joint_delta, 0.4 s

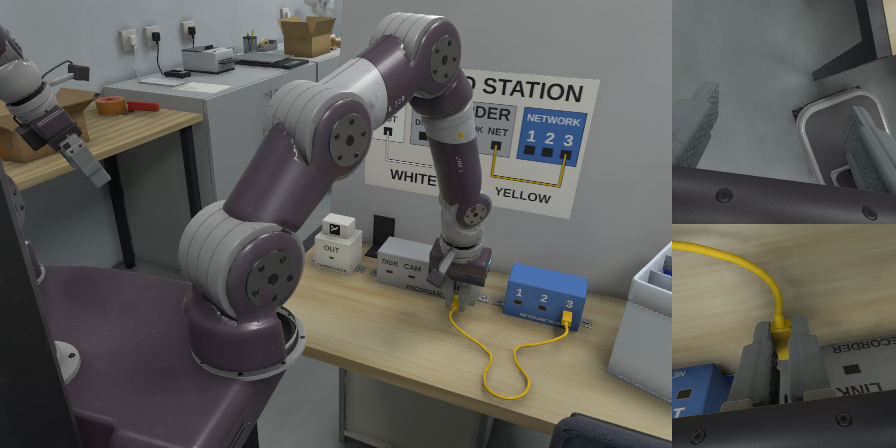R joints 31 42 13 101 27 13 -49, 455 -399 38, 24 -2 -97, 13 99 1, 14. L joints 26 -17 4 143 33 37 98, 311 227 272, 40 -18 -90, -51 -86 -5, 94. Torso joints 635. Base. Camera -370 -427 588, 86 27 -44, 30 -95 0

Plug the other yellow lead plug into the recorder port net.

R496504492501480504522486 B500500500
